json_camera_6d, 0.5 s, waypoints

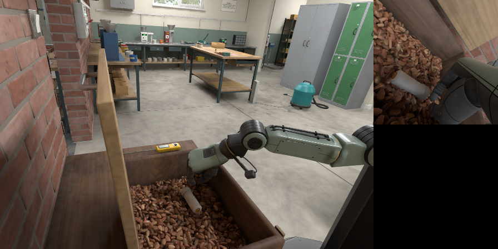R 35 196 733, -16 71 68, -99 -9 -13, 0, tips 18 44 146, 24 67 150, 8 52 79, -14 50 70. Camera 568, 6 -90 -43
{"arm": {"position": [0.035, 0.196, 0.733], "rotation": [0.027, 0.694, -0.720, -0.987, -0.094, -0.127], "gripper": 0.000, "thumb": [0.018, 0.044, 0.146], "index": [0.024, 0.067, 0.150], "middle": [0.008, 0.052, 0.079], "ring": [-0.014, 0.050, 0.070]}}

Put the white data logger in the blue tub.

{"arm": {"position": [0.034, 0.174, 0.679], "rotation": [0.304, 0.582, -0.754, -0.943, 0.073, -0.324], "gripper": 0.036, "thumb": [0.019, 0.018, 0.148], "index": [0.020, 0.094, 0.150], "middle": [0.008, 0.053, 0.090], "ring": [-0.014, 0.049, 0.079]}}
